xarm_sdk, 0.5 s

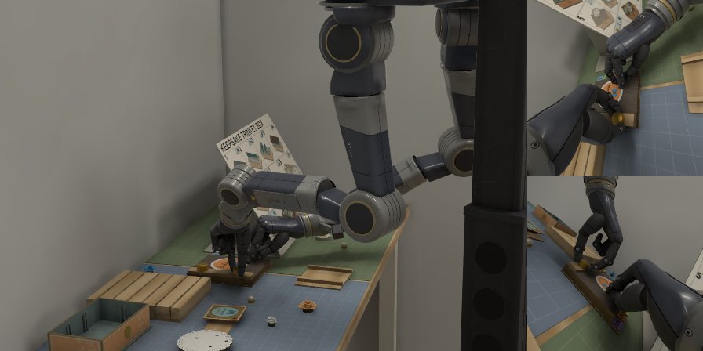R 460 40 26, 40 52 -75, 47 59 66, 0, tips 15 50 121, 25 52 126, 7 54 127, -10 41 61, -22 40 56. L 425 125 37, -1 1 -100, -77 64 1, 17, tips 17 -32 124, 24 -64 125, 6 -64 124, -10 -40 61, -21 -39 54. Base. Camera -708 1488 678, 60 -77 -24, -79 -61 -2
right.set_servo_cartesian([459.6, 39.6, 25.6, 138.8, -0.4, 141.8])
right.set_gripper_position(0)
right.move_thumb(15.0, 49.7, 120.9)
right.move_index(24.6, 52.0, 126.2)
right.move_middle(6.8, 54.4, 126.7)
right.move_ring(-10.2, 40.9, 61.2)
right.move_little(-21.6, 40.0, 55.9)
left.set_servo_cartesian([424.5, 124.8, 37.4, 179.4, 0.1, -129.6])
left.set_gripper_position(148)
left.move_thumb(16.7, -32.3, 123.9)
left.move_index(24.2, -63.6, 125.4)
left.move_middle(6.1, -64.3, 124.4)
left.move_ring(-9.8, -40.1, 60.5)
left.move_little(-20.7, -39.2, 54.4)
base.move(0.0, 0.0, 0.0)

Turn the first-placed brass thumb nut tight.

right.set_servo_cartesian([458.9, 37.5, 17.0, 139.9, -0.2, 141.7])
right.move_thumb(15.6, 47.1, 122.1)
right.move_index(23.0, 45.3, 124.1)
right.move_middle(6.0, 46.1, 123.2)
right.move_ring(-10.3, 40.8, 61.1)
right.move_little(-21.2, 40.0, 56.1)
left.set_servo_cartesian([427.9, 125.6, 38.5, 179.8, 0.0, -189.0])
left.set_gripper_position(31)
left.move_thumb(14.7, -43.3, 120.9)
left.move_index(23.2, -57.6, 123.4)
left.move_middle(6.1, -59.3, 122.4)
left.move_ring(-9.8, -41.4, 56.5)
left.move_little(-21.0, -40.3, 51.7)
